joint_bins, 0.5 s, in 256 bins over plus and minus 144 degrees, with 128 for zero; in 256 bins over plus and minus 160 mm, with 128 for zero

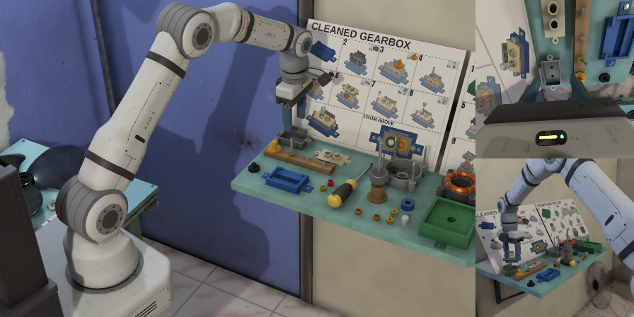R joints 1 41 80 0 60 78, 688 -9 78, -1 0 -100, -98 -19 1, 62. Torso joints 464. Camera -559 -1036 1108, 58 58 -58, 68 -73 -5

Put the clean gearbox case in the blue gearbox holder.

127 131 127 128 126 129 143 128
